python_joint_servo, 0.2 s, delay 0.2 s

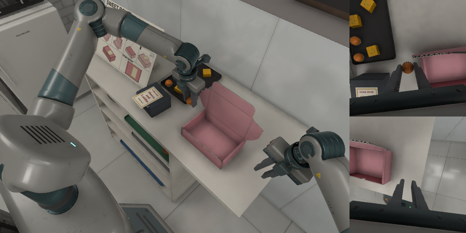R joints 98 56 -82 112 -73 89 -122, 541 -251 112, 0 26 -97, -1 -97 -26, 22. L joints 117 31 -111 108 -79 75 -107, 599 135 95, 16 1 -99, -1 -100 -1, 36. Torso joints 557. Camera 128 -266 819, 41 43 -80, 72 -69 0
right.servo_j([1.702, 0.981, -1.433, 1.961, -1.270, 1.546, -2.122])
right.gripper.move(0.022)
left.servo_j([2.041, 0.545, -1.938, 1.893, -1.382, 1.306, -1.874])
left.gripper.move(0.036)
torso.move(0.557)

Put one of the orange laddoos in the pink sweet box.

right.servo_j([1.702, 0.982, -1.434, 1.963, -1.271, 1.544, -2.121])
left.servo_j([2.015, 0.290, -1.888, 1.780, -1.341, 1.294, -1.733])
left.gripper.move(0.033)
torso.move(0.558)
